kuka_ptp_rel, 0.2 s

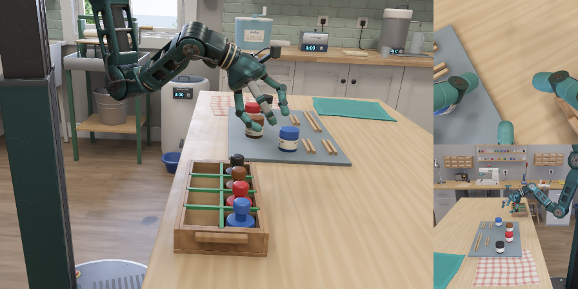R joints 55 6 120 42 -72 111, 416 -331 1000, 42 -44 -79, -91 -26 -34, 64, tips 0 -40 153, 34 20 153, -35 20 153. Torso joints 734. Base. Camera 35 -1094 1251, 30 89 -35, 95 -30 4

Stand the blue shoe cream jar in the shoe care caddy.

PTP_REL {A1 -5.11, A2 3.71, A3 -2.18, A4 -2.37, A5 -3.97, A6 4.18}
GRIP(63.5)
